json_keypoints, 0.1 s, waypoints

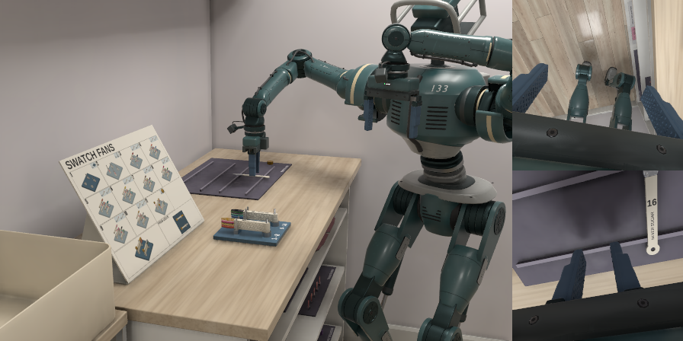R 285 -487 854, 0 0 -100, -89 -46 0, 30. L 459 122 1107, 0 0 -100, 0 -100 0, 110. Base. Camera 1706 893 1399, -69 -67 -26, -70 72 0
{"right": {"points": [284.9, -487.0, 973.7, 307.6, -475.6, 853.8, 263.3, -498.7, 853.6]}, "left": {"points": [458.8, 122.5, 1226.5, 458.8, 57.4, 1106.6, 458.8, 187.4, 1106.5]}, "base": [0.0, 0.0, 0.000]}

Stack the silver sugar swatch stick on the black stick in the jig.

{"right": {"points": [232.8, -535.5, 969.6, 255.2, -525.2, 849.5, 210.6, -547.8, 849.7]}, "left": {"points": [458.7, 122.2, 1226.5, 458.8, 57.3, 1106.5, 458.8, 187.3, 1106.5]}, "base": [0.0, -0.4, 0.001]}
